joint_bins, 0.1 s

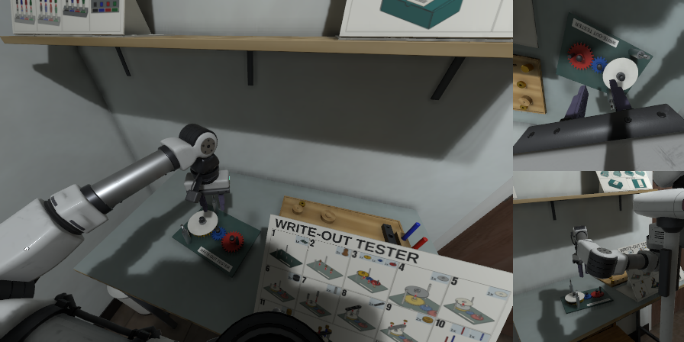R joints -94 102 76 122 72 96 133, 576 203 1057, 0 0 -100, -29 96 0, 40. Torso joints 671. Base. Camera 255 15 1474, 77 14 -63, 17 -98 0

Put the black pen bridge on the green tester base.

140 130 131 130 128 125 118 93 128 128 128 128
